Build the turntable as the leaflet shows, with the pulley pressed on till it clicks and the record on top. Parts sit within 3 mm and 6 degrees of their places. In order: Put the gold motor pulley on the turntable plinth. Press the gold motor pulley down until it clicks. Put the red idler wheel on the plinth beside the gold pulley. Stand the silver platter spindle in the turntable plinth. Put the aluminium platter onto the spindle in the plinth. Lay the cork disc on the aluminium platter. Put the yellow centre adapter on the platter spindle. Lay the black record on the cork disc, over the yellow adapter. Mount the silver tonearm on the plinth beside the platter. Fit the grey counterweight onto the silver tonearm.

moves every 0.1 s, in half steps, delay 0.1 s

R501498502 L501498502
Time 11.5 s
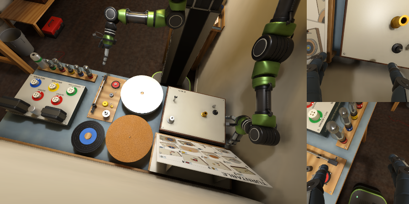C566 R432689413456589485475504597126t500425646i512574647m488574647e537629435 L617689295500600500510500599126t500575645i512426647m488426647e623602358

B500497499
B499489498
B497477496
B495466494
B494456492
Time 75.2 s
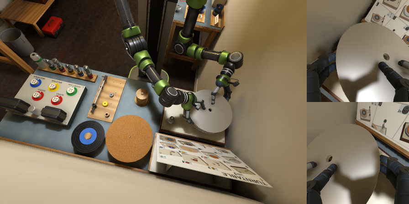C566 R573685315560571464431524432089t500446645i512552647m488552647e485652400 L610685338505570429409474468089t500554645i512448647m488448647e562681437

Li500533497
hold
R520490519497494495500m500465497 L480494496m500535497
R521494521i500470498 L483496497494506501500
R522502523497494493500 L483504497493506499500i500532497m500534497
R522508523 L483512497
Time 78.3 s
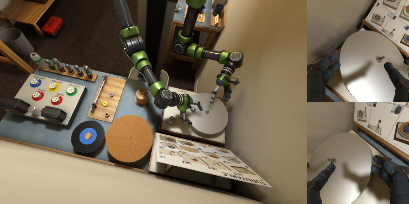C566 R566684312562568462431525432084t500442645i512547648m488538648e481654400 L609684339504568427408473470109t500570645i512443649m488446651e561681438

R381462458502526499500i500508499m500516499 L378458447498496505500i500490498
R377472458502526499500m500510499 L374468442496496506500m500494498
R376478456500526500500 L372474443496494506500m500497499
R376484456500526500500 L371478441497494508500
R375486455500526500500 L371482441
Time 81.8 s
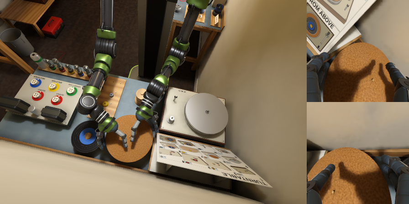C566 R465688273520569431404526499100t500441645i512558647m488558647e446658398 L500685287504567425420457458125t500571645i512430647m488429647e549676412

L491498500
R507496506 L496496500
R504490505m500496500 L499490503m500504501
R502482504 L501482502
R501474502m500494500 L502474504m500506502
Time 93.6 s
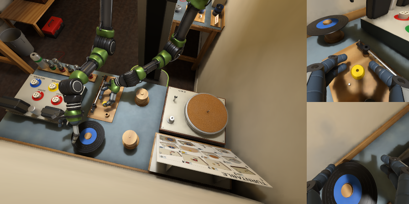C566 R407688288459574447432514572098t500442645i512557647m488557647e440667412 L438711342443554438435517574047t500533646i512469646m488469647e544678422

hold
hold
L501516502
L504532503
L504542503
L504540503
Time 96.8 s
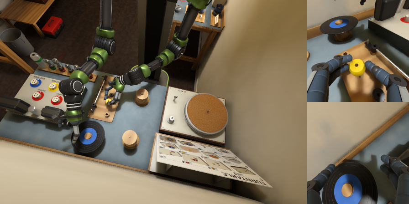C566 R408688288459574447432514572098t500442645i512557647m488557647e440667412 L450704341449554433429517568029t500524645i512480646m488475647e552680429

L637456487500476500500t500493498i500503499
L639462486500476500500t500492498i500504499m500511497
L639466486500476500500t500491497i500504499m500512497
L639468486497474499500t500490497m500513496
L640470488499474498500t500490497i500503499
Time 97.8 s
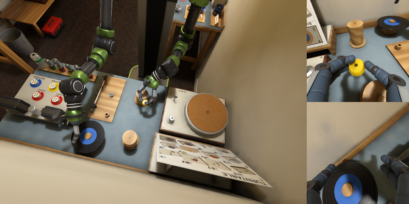C566 R408688288459574447432514572098t500442645i512557647m488557647e440667412 L506691334474555420411518541024t500522645i512487644m488474647e566680450

L641476485499476498500
L641478485499474498500
L641478485499474498500
L641480485499474498500
L642478487499474498500
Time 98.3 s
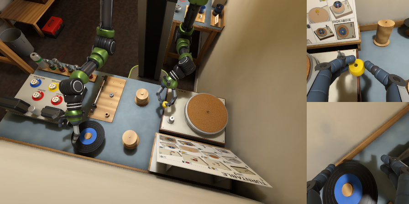C566 R408688288459574447432514572098t500442645i512557647m488557647e440667412 L535686331488555417405518526024t500522645i512487644m488474647e562680454

L644480486499474498500
L643480484499474498500
L643482484499476498500
L643482484499476498500
L643484484499476498500
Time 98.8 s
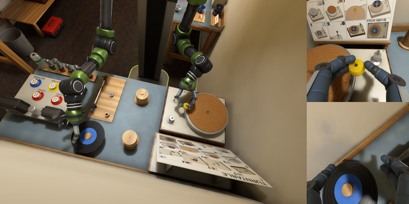C566 R408688288459574447432514572098t500442645i512557647m488557647e440667412 L563683327502554416402519510024t500522645i512487644m488474647e558680449

L639484486500474500500
L628490486500476500500
L612498489500480500500
L578512492499486498500
L545524497t500495499i500497501m500513496
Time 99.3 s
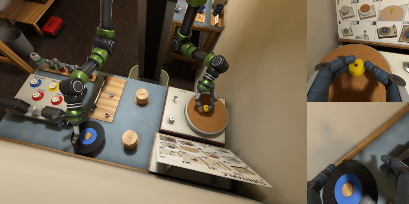C566 R408688288459574447432514572098t500442645i512557647m488557647e440667412 L589681324515554417402519495024t500521645i512487644m488474647e560681440

L518522500t500498500i500495502m500510497
L505514502
Lt500496499m500509498
hold
hold
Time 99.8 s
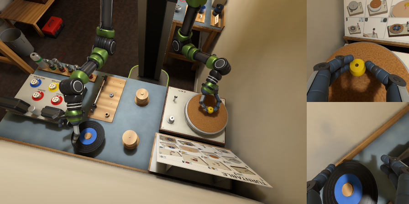C566 R408688288459574447432514572098t500442645i512557647m488557647e440667412 L593684324517554418402520493028t500524646i512482646m488475646e560681440

hold
hold
L499498503
L497498504
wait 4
L501502502
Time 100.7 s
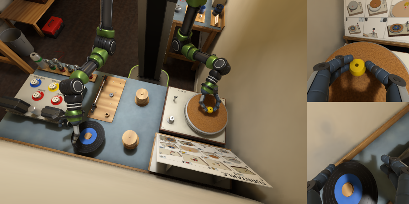C566 R408688288459574447432514572098t500442645i512557647m488557647e440667412 L593684324517554418402520493028t500524646i512482646m488475646e560681441

L501506502
L501510502
L501512502
L501514502
L501514502
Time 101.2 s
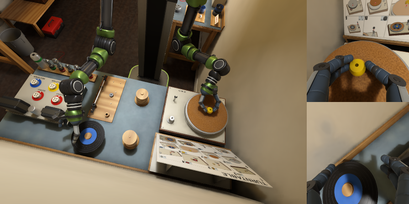C566 R408688288459574447432514572098t500442645i512557647m488557647e440667412 L593686324517554418402520493028t500524646i512482646m488475646e559681441

L499514503
L499514503
L499514503
L499514503
L501514502
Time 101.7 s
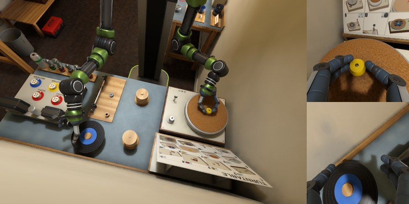C566 R408688288459574447432514572098t500442645i512557647m488557647e440667412 L593689324517554418402520493028t500524646i512482646m488475646e559681442

L501514502
L501512502
hold
hold
hold
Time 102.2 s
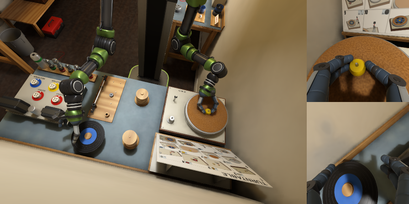C566 R408688288459574447432514572098t500442645i512557647m488557647e440667412 L593692324517554418402520493028t500524646i512482646m488475646e559681443

hold
Lt500497499m500504499
Lt500501500m500501500
Lt500502500i500498500m500498500
Lt500503500i500497500m500497500
Lt500504500i500495500m500496500
Lt500506500i500491500m500495500
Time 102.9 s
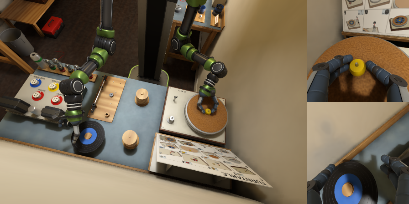C566 R408688288459574447432514572098t500442645i512557647m488557647e440667412 L593692324517554418402520493034t500527645i512480646m488472647e559681443

Lt500506500i500492501m500498500
Lt500505500i500494501
Lt500504500i500496501
hold
L498490501t500505500i500497500m500499500
R501500502 L498472501
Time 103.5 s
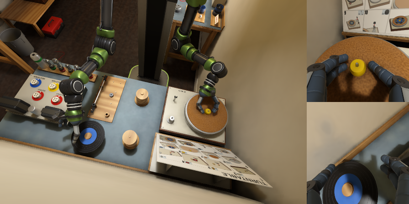C566 R408688288459574447432514572098t500442645i512557647m488557647e440667412 L593691324517554418402520493044t500532645i512471647m488470647e559681443

R503502501 L486450498501500502500t500511500i500491500m500492500
R503502501 L468430493503500507500t500515500i500484500m500484500
R503504501 L439426482505502511500t500520500i500477500m500476500
R503504501 L408432473508504516500t500523500i500473500m500473500
R504506500 L382448465508504518500t500524500i500474500m500474500
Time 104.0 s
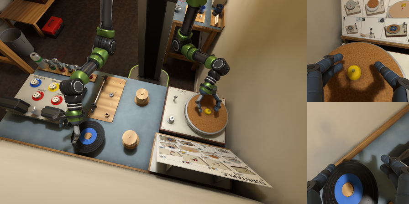C566 R408689288459574447432514572098t500442645i512557647m488557647e441667412 L587681322515556419402516493083t500552646i512451647m488451647e561681439

R504506500 L369462460508504518500t500519500i500482500m500482500
R504506500 L361472459508504518500i500489499m500489499
R503506501 L360480460507506519500
R503508501 L360484460508506521500
R504508500 L360488460508506521500
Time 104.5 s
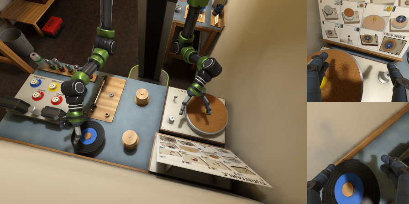C566 R409690287459574447432514572098t500442645i512557647m488557647e441667412 L561675314505562422400504496126t500574646i512428647m488428647e562681431

R504510500 L359490458509506520500m500499500
R504510500 L359492458509506520500
R504510500 L359494458509504520500
R504510500 L358496460508504521500
R504510500 L358496460508504521500
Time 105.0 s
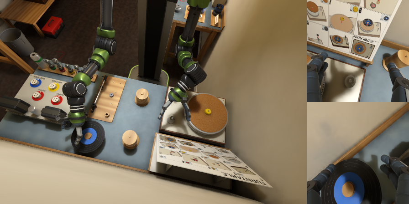C566 R410693287459574447432514572098t500442645i512557647m488557647e441668412 L532673305494567426400491499126t500574646i512428647m488427647e559679420

R503510501 L360498460508506521500
R503510501 L359498458509506520500
R503510501 L359500458508506518500
R503510501 L359502458508504518500
R503510501 L360504460508504521500
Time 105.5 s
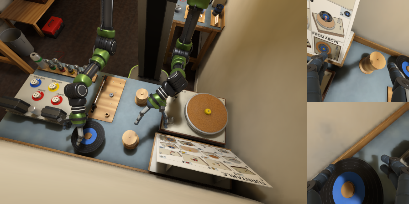C566 R410695287459574447432514572098t500442645i512557647m488557647e442668412 L504674296483570431402478501126t500574646i512428647m488427647e552675408

R501508502 L361504459508504521500
R501508502 L361506459508506521500
R501508502 L361508459509506520500
R501508502 L361510459509504520500
R501506502 L361514459508504521500
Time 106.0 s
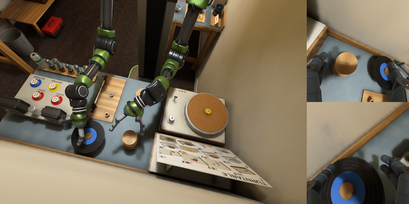C566 R410697287459574447432514572098t500442645i512557647m488557647e442668413 L475675287472572436406465502126t500574646i512428647m488427647e541668396

R501504502 L363518458507504519500
R501504502 L364524460507504519500
L368532458508504518500
R503502501 L378544462508504518500
R503502501 L399556468507504519500
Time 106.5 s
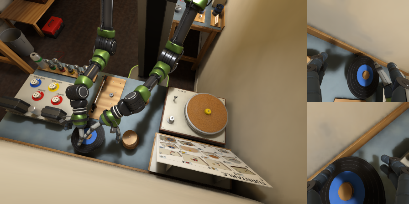C566 R410699287459574447432514572098t500442645i512557647m488557647e442668413 L447680279461571442412453502126t500574646i512428647m488427647e528656384

L430560478505502515500
R502500504 L461556487
L484542494503500505500
R502498504
hold
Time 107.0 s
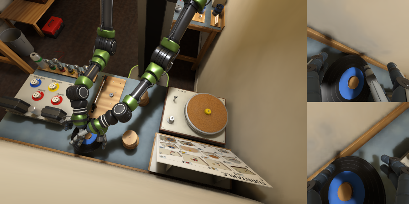C566 R410699287459574447432514572098t500442645i512557647m488557647e442668413 L434691275454570445416446502126t500574646i512428647m488427647e521646377

hold
hold
L504498503
R503500501 L504500503
R503510501 L504510505
R504522500500502500500 L505522506
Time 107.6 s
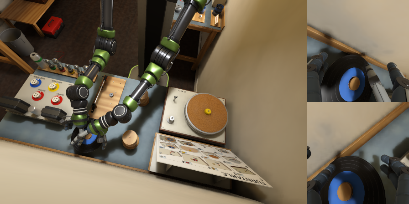C566 R410699287459574447432514572098t500442645i512557647m488557647e442668413 L434692275454570445416446502126t500574646i512428647m488427647e521646377

R506524499 L502522508
R510518498 L497516508
R514508496500500500500 L493506510
R516502497 L492502511
R516498497 L489498510
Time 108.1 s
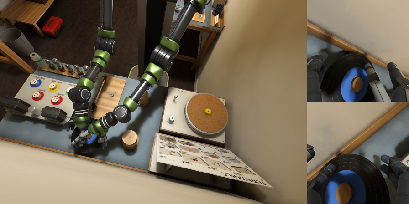C566 R412703286459574447433514573098t500442645i512557647m488557647e442668413 L433696275454570445416446502126t500574646i512428647m488427647e520645376

R516498497 L489496510
hold
R508496498m500498500
R504488500m500496500 L501488506m500504501
R503480501m500494500 L503480505m500505502
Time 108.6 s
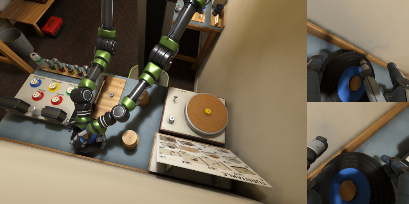C566 R413703285459574447432514572100t500442645i512557647m488561646e443668412 L432696276454570445416446502126t500574646i512428647m488423645e519644376

R501472502m500493501 L503472505m500506502
R502472504 L503470505m500507503
R502478504m500492501 L503476505
Lm500508503
Rm500492501 Lm500508503
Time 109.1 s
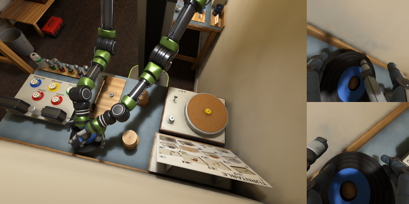C566 R413699285459574447432514572099t500442645i512557647m488559646e443668412 L432692276454570445416446502126t500574646i512428647m488424646e520646377

R503496501m500492501 Lm500508503
Rm500491501 Lm500508503
Lm500509503
hold
Lm500509503
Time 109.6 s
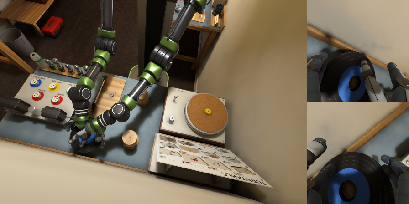C566 R413699285459574447432514572099t500442645i512557647m488558646e443668412 L432692276454570445416446502126t500574646i512428647m488426646e520646377

Rm500491502 Lm500509503
Rm500490502
hold
R505496502 L501496506m500509503
R512484501m500490501 L506484508
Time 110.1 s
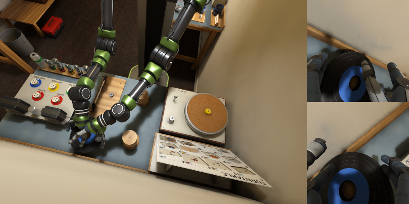C566 R413699285459574447432514572098t500442645i512557647m488557647e443668412 L432692276454570445416446502126t500574646i512428647m488426646e520646377

R519468502500496500500 L514468511501496502500
R538448506500492500500 L534448515501492502500m500510503
R560434510499490498500 L556432520501488502500
R588430514499486498500 L586430528501486502500
R612436518501484497500 L610434532502484504500
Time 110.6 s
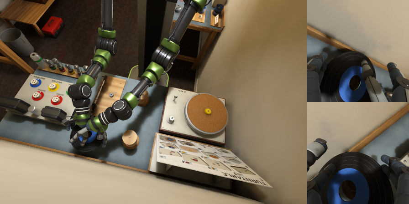C566 R418691286461574446429514569098t500442645i512557647m488557647e445668413 L438684277457570443415447499126t500574646i512428647m488426646e526655383

R628446519502484499500 L630446536502482504500
R638456522502484499500m500490500 L637456538502480504500
R643464522500484500500 L639466539501480502500m500510504
R644470525500482500500m500490500 L639472539501480502500
R644476525500482500500 L639476539501480502500
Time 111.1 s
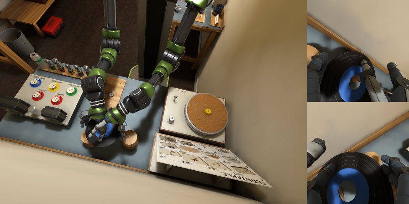C566 R443682289467575442422513561098t500442645i512557647m488557646e452670415 L464675284463569438417446489126t500574646i512428647m488426646e539668395

R646480524501482497500 L642480540503480501500m500511504
R646482524501482497500 L642484539503480501500
R647484526501482497500m500489501 L642486539503480501500m500512504
R647486526500484500500 L640488540501480502500
R647488526500484500500 L640488540501482502500
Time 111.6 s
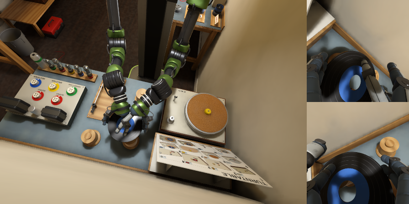C566 R471678294475575439415513550098t500442645i512557647m488557646e460671417 L492671290471570435418446479126t500574646i512428647m488426647e551675407

R647488526501482497500 L640490540501482502500
R647490526501482497500 L639490539502480504500m500512503
R645492527501482497500m500489502 L639492539502480504500
R647492526499482498500 L638494539501480502500
R647492526499482498500 L639494541501480502500
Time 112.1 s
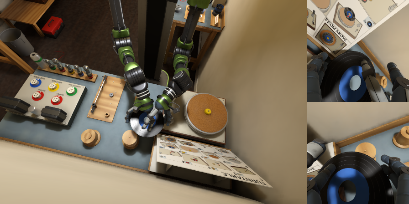C566 R499677298482575437409512540098t500442645i512557647m488557646e468669417 L521670297479570432422446469126t500574646i512428647m488428647e559679419

R648492528501482497500 L639494541501480502500
R648494528502484499500 L639496541501480502500m500510503
R648494528502484499500m500488501 L638498539501480502500
R648496528501484497500 L638498539501480502500
R646496529501482497500m500487501 L638498539501482502500
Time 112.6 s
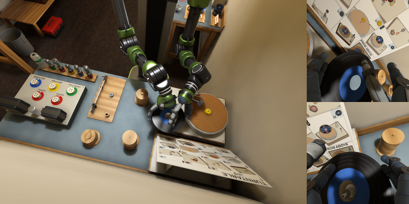C566 R528676303490576435405512529098t500442645i512557647m488557647e479666415 L549669305487570430426446459126t500574646i512428647m488428646e563680428

R647498531501482497500 L636498540503482501500
R647498531499482498500 L636500540501480502500m500510504
R647500531499482498500 L636502540501480502500
R646502529501482497500 L636504540501480502500
R646504529501482497500 L636508540501480502500
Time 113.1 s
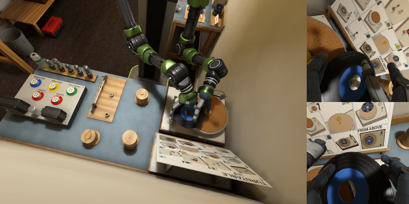C566 R556677308498576435402512517098t500442645i512557647m488557647e490660413 L577669312495571429432446451126t500574646i512428647m488426646e564681431

R644510530501482497500m500488500 L633512539501480502500
R633518529501484497500 L622520538501482502500
R616526525501486497500 L606526532501484502500m500512504
R584530520501490497500 L575532524501488502500
R553532515 L544534515500490500500
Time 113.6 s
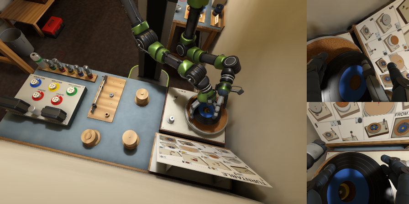C566 R582680312505576435401512506097t500442645i512557647m488556646e502651410 L602673319503571430438446443126t500574646i512428647m488426646e566681431

R527524511499496498500 L519526509
Lm500513504
Rm500490501
hold
R504498505 L495500503
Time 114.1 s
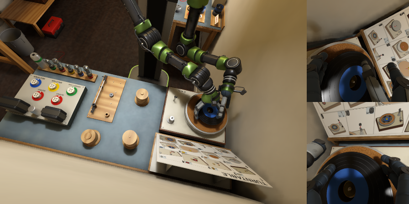C566 R587684313507576435401512503097t500442645i512557647m488556646e503650410 L607677320506571430439447441126t500574646i512428647m488427647e566681432

hold
Lm500512503
hold
L493500503
R501500506 L491502504497500504500
